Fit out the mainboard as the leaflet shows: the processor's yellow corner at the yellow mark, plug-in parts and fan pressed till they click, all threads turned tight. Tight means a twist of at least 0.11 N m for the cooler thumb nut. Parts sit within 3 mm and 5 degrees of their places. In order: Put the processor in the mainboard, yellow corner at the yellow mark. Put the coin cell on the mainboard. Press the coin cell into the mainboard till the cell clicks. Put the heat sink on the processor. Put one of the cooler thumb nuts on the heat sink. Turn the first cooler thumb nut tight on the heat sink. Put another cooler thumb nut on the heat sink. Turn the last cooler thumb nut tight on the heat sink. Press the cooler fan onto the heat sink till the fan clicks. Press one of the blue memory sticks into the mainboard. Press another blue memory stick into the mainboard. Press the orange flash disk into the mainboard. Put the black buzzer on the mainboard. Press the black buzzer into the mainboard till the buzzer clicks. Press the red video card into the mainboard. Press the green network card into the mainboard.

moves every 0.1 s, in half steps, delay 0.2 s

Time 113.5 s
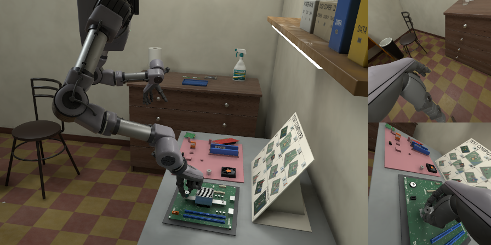C522 R514662496499600500588501547005t515533624i522561626m505544564r488542557l473539552e420578482 L476640684538592507576473441096t515512623i526395624m505394625r484394622l460398603e400594639

R499500498498590500500
R499500496498590500500
R499500496498592500500
R499500498498590500500
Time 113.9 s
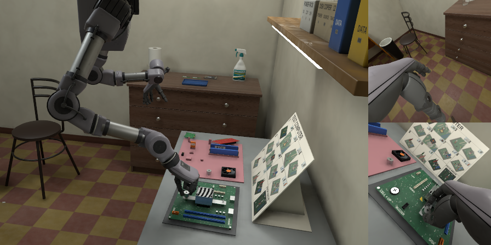C522 R514662496499600501599501485005t514532624i522561626m505544563r488542557l472539551e413587500 L476640684538592507576473441096t515512623i526395624m505394625r484394622l460398603e400594639

R500500498498590501500
R500500498498590501500
R500500498498592501500
R499500498498590500500
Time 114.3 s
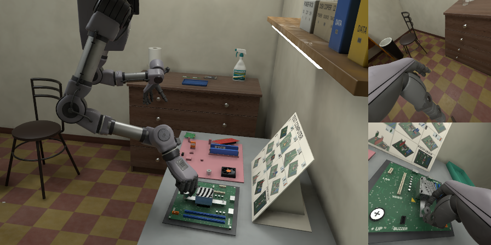C522 R514662496500600501570501428006t514531624i522560626m505544563r488542557l472539551e418594517 L476640684538592507576473441096t515512623i526395624m505394625r484394622l460398603e400594639

R498500500498592500500
R500500500500590502500
R500500500500590502500
R500500500500590502500
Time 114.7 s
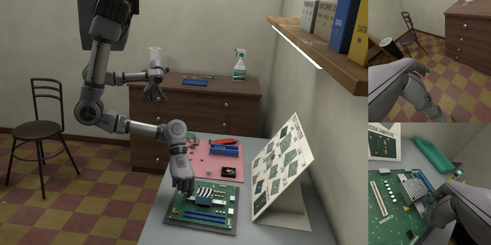C522 R513662497501600500512500401006t514531624i522559626m505544563r488542557l472539551e431599527 L476640684538592507576473441096t515512623i526395624m505394625r484394622l460398603e400594639

R502500500500588502500
R502500500501572502500
R502500499501554502500
R500500498500530500500
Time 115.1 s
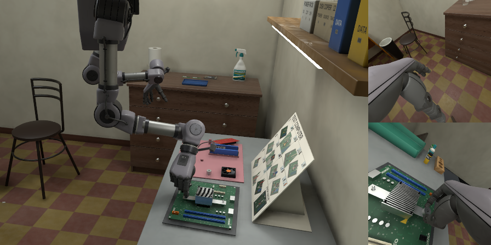C522 R513662497500600500452500412006t513531624i522559626m505544563r488542557l472539551e446601528 L476640684538592507576473441096t515512623i526395624m505394625r484394622l460398603e400594639

hold
Rt506515495i499488495m500501499r500501499l500501499
hold
Rt504512497i499491497l500501500
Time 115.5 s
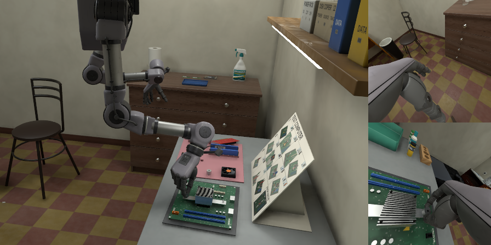C522 R513662497500600499437500423006t513531624i522559626m505544563r488542556l472539551e450601527 L476640684538592507576473441096t515512623i526395624m505394625r484394622l460398603e400594639

Rt501504499i500497499m500499501r500499500l500500501
Rt499500500i500500501r500499501l500499501
Rt500499500i500501500
hold
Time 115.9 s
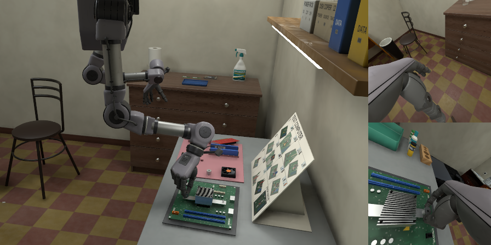C522 R513662497500600500437500422008t512529624i522561626m505544563r488542556l472539551e449601527 L476640684538592507576473441096t515512623i526395624m505394625r484394622l460398603e400594639

Rt501500500i500501500
Rt500498500i500503500
Rt501496500i500505500m500500503r500499503l500499502
Rt502496500m500500506r500499505l500499504
Rt502499500m500500506r500499505l500499505
R500498500500496500500m500500506r500499505l500499505
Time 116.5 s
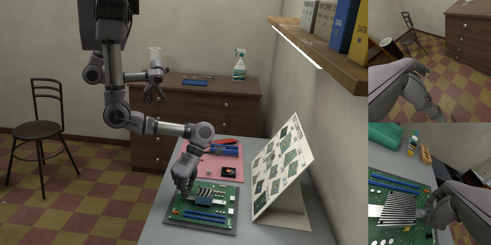C522 R513662497500600500437500422013t513526624i522564626m505544565r488541558l473539553e449601527 L476640684538592507576473441096t515512623i526395624m505394625r484394622l460398603e400594639

R500494500500478500500m500499505r500499505l500499504
R500490500502452500500t501501500
R498488500500422500500m500500502
R499488498500400500500
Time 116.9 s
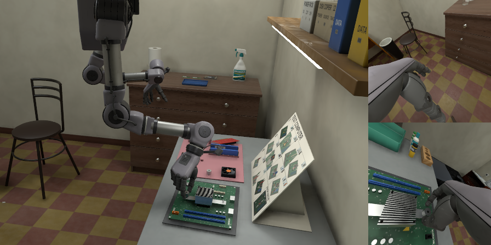C522 R514661497500600500445500416014t514526624i522566626m505543573r489540565l473537558e446601527 L476640684538592507576473441096t515512623i526395624m505394625r484394622l460398603e400594639

R499490496500386500500
R499492496500384498500
R501494496500382498500
R500498498500384498500
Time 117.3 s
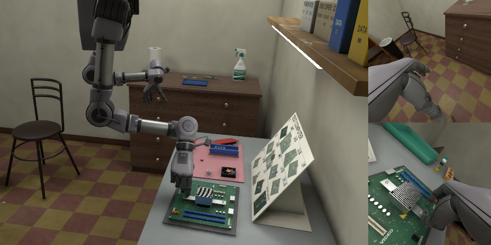C522 R514659496499600500514501401013t515527624i522566626m505544574r489540566l473537559e427598524 L476640684538592507576473441096t515512623i526395624m505394625r484394622l460398603e400594639

R503500497500382498500
R502500499500386498500
R502498499502386499500
R502498499502384499500
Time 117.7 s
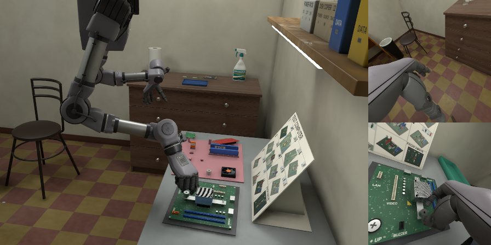C522 R514659496499600499583501444013t515527624i522566626m505544574r489540566l473537559e414590507 L476640684538592507576473441096t515512623i526395624m505394625r484394622l460398603e400594639

R504498499502388499500
R504498499502396499500
R504500501504398499500
R502498500504400501500
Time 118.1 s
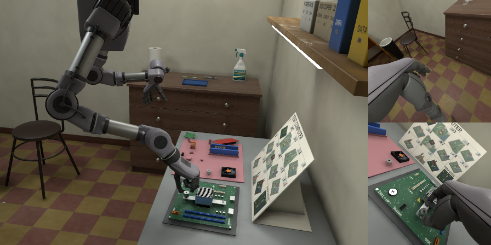C522 R514659496500600499598501519013t515527624i522566626m505544574r489540566l473537559e417579484 L476640684538592506576473441096t515512623i526395624m505394625r484394622l460398603e400594639

R504498501501402502500
R503498505502394500500
R503498505504384501500
R501502502504382501500
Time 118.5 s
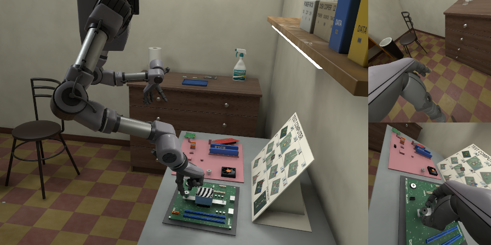C522 R515659496500600498562501578013t515527624i522566626m505544574r489540566l473537559e432573472 L476640684538592507576473441096t515512623i526395624m505394625r484394622l460398603e400594639

R501506504501382502500
R500510506501382502500
R501510504501390504500
R501510504501412504500
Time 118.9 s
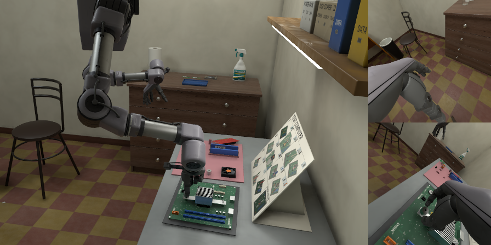C522 R515660496501600499484501599013t515527624i522566626m505544574r489540566l473537559e449584482 L476640684538592507576473441096t515512623i526395624m505394625r484394622l460398603e400594639

R498508501499440504500
R498504501500470502500
hold
hold
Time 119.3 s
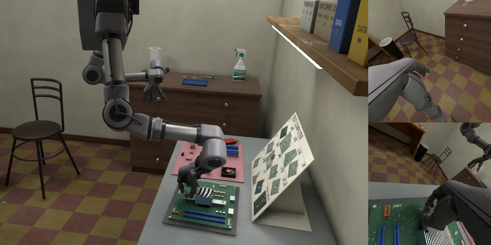C522 R515662497500600501435500576013t515527624i522566626m505544574r489540566l473537559e459590494 L476640684538592507576473441096t515512623i526395624m505394625r484394622l460398603e400594639

hold
Rt500503500i500496500
Rt500505500i500494500
R500500498498502500500t500505500i500494500
Rt500505500i500499500
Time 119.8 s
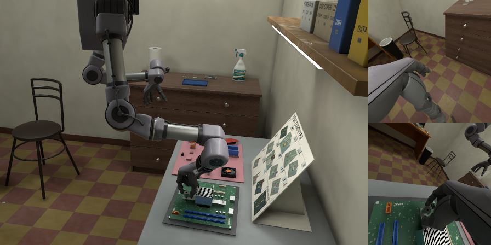C522 R515662497500600501434500575011t515528624i522564626m505544574r489540566l473537559e459590494 L476640684538592507576473441096t515512623i526395624m505394625r484394622l460398603e400594639

R500500498500504500500t500505500
R500500498500506500500t500502499i499493498
R500500500500520500500t501507498i499486496m500500498r500500498l500501499
R500500500500540500500t501510496i498482494m500500497r500500497l500500497
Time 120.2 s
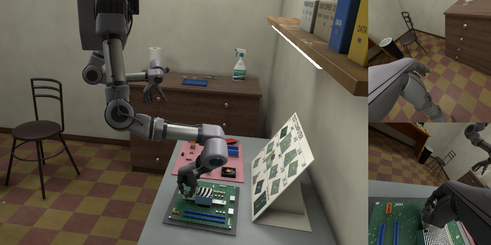C522 R515662497500600500436500576007t515532625i522564627m505544574r489540566l473537559e458590493 L476640684538592507576473441096t515512623i526395624m505394625r484394622l460398603e400594639

R503500497500564500500t502513496m500500497
R503500497500582500500t503514495i499484494m500500497r500500497l500500498
R503500497500592500500m500500497r500500497l500500498
R503498497500596498500t504513496m500500497l500500498
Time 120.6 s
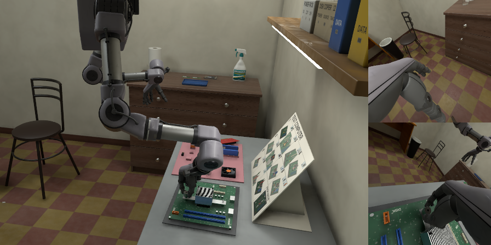C522 R515662497499600500464500593005t513533624i522561626m505544571r489540563l473537556e451586485 L476640684538592507576473441096t515512623i526395624m505394625r484394622l460398603e400594639

R503498495500594498500m500500497r500500497l500500498
R501498494500596498500
R501500494500596498500m500500497r500501497l500501498
R501500494499596498500
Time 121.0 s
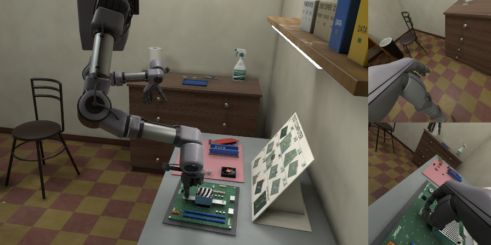C522 R515662497499600500529501596005t514533624i522561626m505544567r489540559l473538554e437577475 L476640684538592507576473441096t515512623i526395624m505394625r484394622l460398603e400594639

R501500494499594498500m500500497r500501498l500501498
R499500496499590498500
R500498498499576498500
R500498498499556498500t502512497i499485495m500501499r500502499l500501499
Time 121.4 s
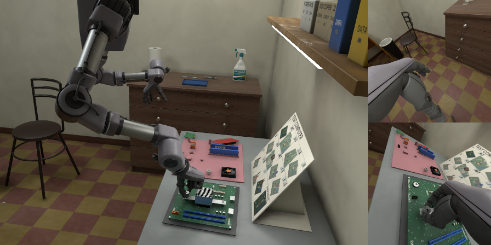C522 R515662496499600500583501556005t515533624i522561626m505544564r488541557l473539552e422577480 L476640684538592507576473441096t515512623i526395624m505394625r484394622l460398603e400594639

R500498498499532498500t503511497i499487495
Rt502507498i499492497l500501499
Rt503506498i499493498m500500501r500500501l500501500
Rl500500501
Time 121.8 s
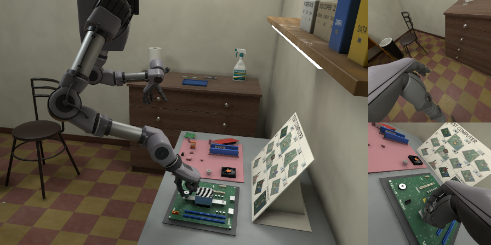C522 R514662496500600500597500525006t514532624i522560626m505545563r488543556l472540551e417581487 L476640684538592507576473441096t515512623i526395624m505394625r484394622l460398603e400594639

Rt503511497i499489496m500500502r500499502
Rt503517495i499483494
R500500498500504500500t503520494i499480492m500500499r500499500
R500500498500524500500r500500499
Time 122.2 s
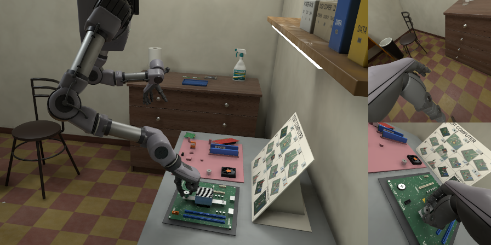C522 R514662496500600500597500526006t515531624i522561626m505545564r488542557l472540552e417581487 L476640684538592507576473441096t515512623i526395624m505394625r484394622l460398603e400594639

R500500498500540500500t503521493i498478491l500500499
R500500498500532500500t504526490i498475488r500501499
Rt505519493i499481492r500501499l500501499
R501498496t506521492i498480491
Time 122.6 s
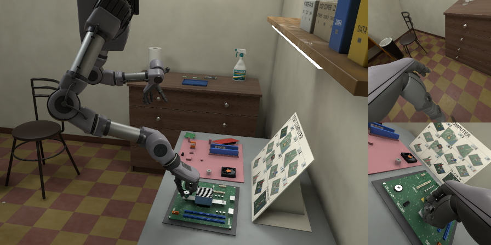C522 R514662496500600500600500508005t513532624i522560626m505545563r488542557l472540551e415583492 L476640684538592507576473441096t515512623i526395624m505394625r484394622l460398603e400594639

Rt507526490i498476489
R501498496500504500500t507531486i498470484
R501500496500524500500t507535484i497467482
R499500496500540502500t508538480i497464478
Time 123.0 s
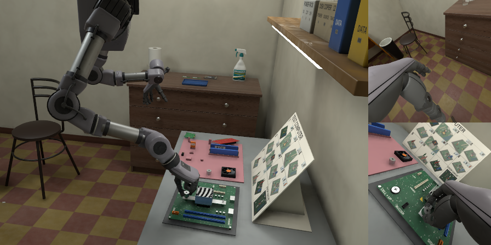C522 R514662496500600500600500505005t513532624i522559626m505545563r488543556l472541551e415583493 L476640684538592507576473441096t515512623i526395624m505394625r484394622l460398603e400594639

R500498498498532500500t509539479i497463477
R501498496498514500500
hold
hold
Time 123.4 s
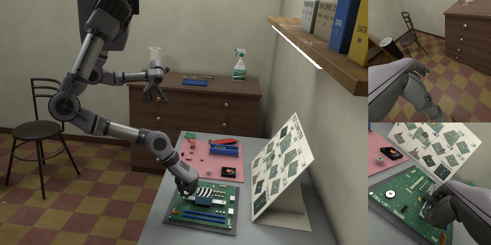C522 R514662496500600500599500484003t511534623i521559625m505545563r488543556l472541551e413586499 L476640684538592507576473441096t515512623i526395624m505394625r484394622l460398603e400594639

R501498494500522502500
R500498494500542502500
R501498496498534500500t513538480
R501498496498516500500
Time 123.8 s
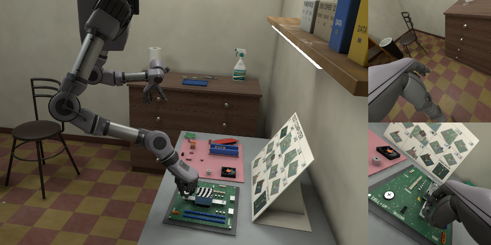C522 R514662496500600501597500474003t510534623i521559625m505545563r488543556l472541551e413588502 L476640684538592507576473441096t515512623i526395624m505394625r484394622l460398603e400594639

Rt514535483i498466480
R500498498t513538479i497462476
R500498498500502500500t513539479
R500498498500522500500
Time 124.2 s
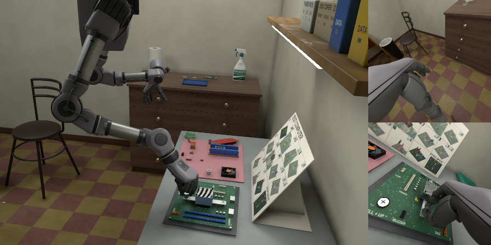C522 R514662496500600500593500463004t512533623i522559625m505545563r488543556l472541551e413589504 L476640684538592507576473441096t515512623i526395624m505394625r484394622l460398603e400594639

R501498496500540500500
R501498496500532500500t513536482i498464479
R501498496500514500500t513530486i498470484m500501499
Rt513534484i498467481
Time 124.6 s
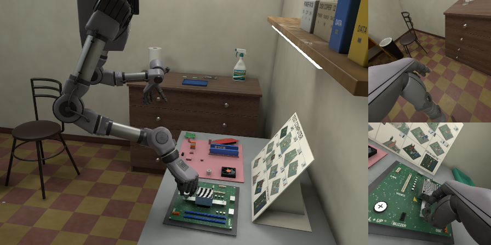C522 R514662496501600500585500448004t512533623i522559625m505545563r488543556l472541551e414591509 L476640684538592507576473441096t515512623i526395624m505394625r484394622l460398603e400594639

Rt512538480i498464478
R500500500500504502500t510540478i497462476
R500500500500522502500
R500500500500540500500
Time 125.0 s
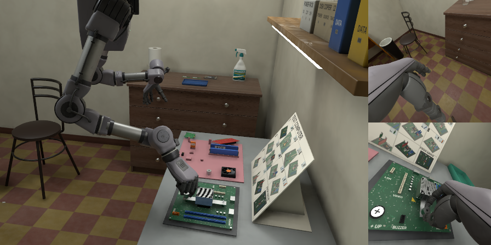C522 R514662495500600500584500445005t515532624i522559625m505546562r488543556l472541551e415591509 L476640684538592507576473441096t515512623i526395624m505394625r484394622l460398603e400594639

R500498500500534500500t511539479
R500498500
hold
hold
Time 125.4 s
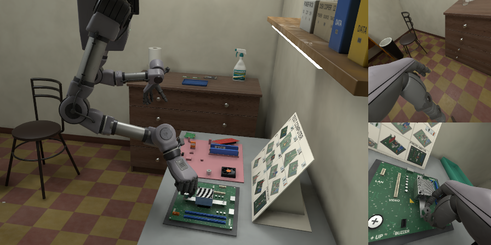C522 R514662495500600500571500429004t513533624i522559625m505546562r488543556l472541551e417593514 L476640684538592507576473441096t515512623i526395624m505394625r484394622l460398603e400594639

R500500500500524500500
R500498500500544500500
R500498502500536500500
hold
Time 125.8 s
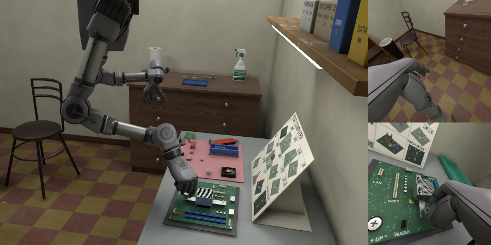C522 R514662495500600500563500423004t513533624i522559625m505546562r488543556l472541551e419595517 L476640684538592507576473441096t515512623i526395624m505394625r484394622l460398603e400594639

Rt513539479
hold
R500498498500506502500
R500500500500524500500
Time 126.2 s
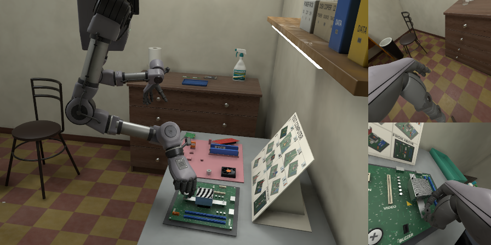C522 R514662496500600500555500416004t513533624i522559625m505546562r488543556l472541551e420595519 L476640684538592507576473441096t515512623i526395624m505394625r484394622l460398603e400594639

R500500500500542500500
R500498500500534500500
hold
hold
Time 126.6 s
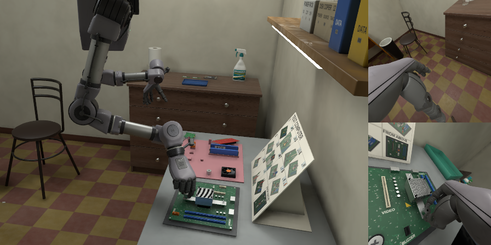C522 R514662496500600500538500408004t513533624i522559625m505546562r488543556l472541551e424597522 L476640684538592507576473441096t515512623i526395624m505394625r484394622l460398603e400594639

hold
Rt514539479
hold
R500498498
hold
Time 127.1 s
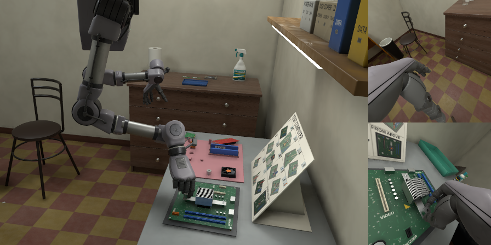C522 R514662496500600500536500407004t513533624i522559625m505546562r488543556l472541551e424597522 L476640684538592507576473441096t515512623i526395624m505394625r484394622l460398603e400594639

hold
R500498500500526500500
R500498500500544500500
R502498500500536502500
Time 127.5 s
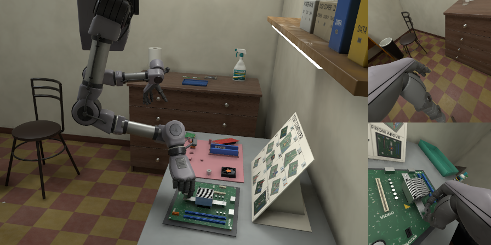C522 R513662495500600500535500406005t514533624i522559625m505546562r488543556l472541551e425598523 L476640684538592507576473441096t515512623i526395624m505394625r484394622l460398603e400594639

hold
hold
hold
R500498500500524500500t515540478i498462476
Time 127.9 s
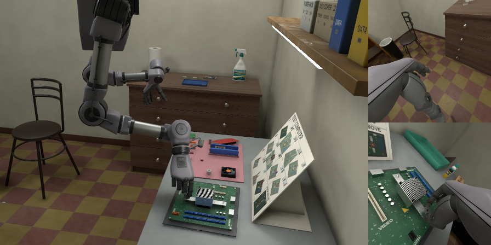C522 R513662496500600500516500401005t513533624i522559625m505546562r488543556l472541551e429599525 L476640684538592507576473441096t515512623i526395624m505394625r484394622l460398603e400594639

R500498500500544500500
R500498500500536500500
R500498500500516500500
hold
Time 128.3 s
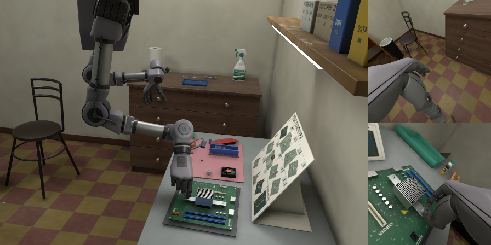C522 R513662496500600500498500400005t514533624i522559625m505546562r488543556l472541551e433600527 L476640684538592507576473441096t515512623i526395624m505394625r484394622l460398603e400594639

hold
R502498499500524500500
R503498497500544500500
R505498497500536500500
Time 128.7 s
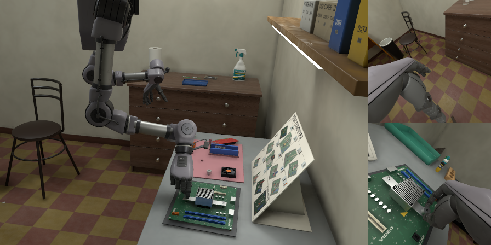C522 R513662496500600500494500400005t515533624i522559625m505546562r488543556l472541551e435600527 L476640684538592507576473441096t515512623i526395624m505394625r484394622l460398603e400594639

hold
hold
Rt501531483i498472481
hold
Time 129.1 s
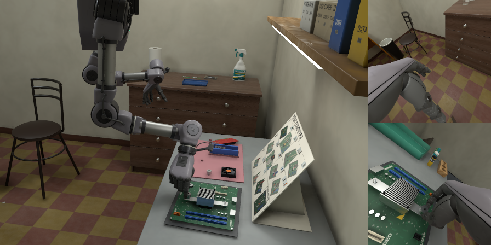C522 R513662496500600500474500403000t523541621i521549622m505546562r488543556l472541551e439601527 L475640684538592507576473441096t515512623i526395624m505394625r484394622l460398603e400594639

Rt493495503i500508504m500498512r501497510l501497509
Rt497498503i501505504
Rt498500503i500502503
R500502500t499504501i500497501r500500503
